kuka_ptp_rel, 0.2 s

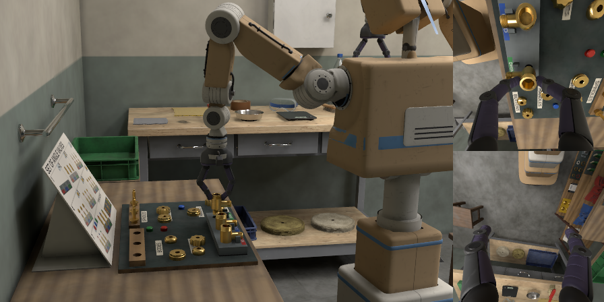R joints 156 -13 -146 64 -63 85 63, 393 -114 452, 0 0 -100, 0 100 0, 126, tips 0 -74 146, 0 74 147. L joints -20 135 -40 130 -15 2 24, 185 508 104, 0 0 -100, 15 99 0, 23, tips 0 19 145, 0 -20 146. Torso joints 517. Base. Camera -1324 960 609, 93 -30 -23, -30 -95 1

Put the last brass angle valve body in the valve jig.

L: PTP_REL {A1 -0.54, A2 -0.65, A3 0.13, A4 -0.15, A5 0.03, A6 -0.62, A7 -0.19}
L: GRIP(7.8)
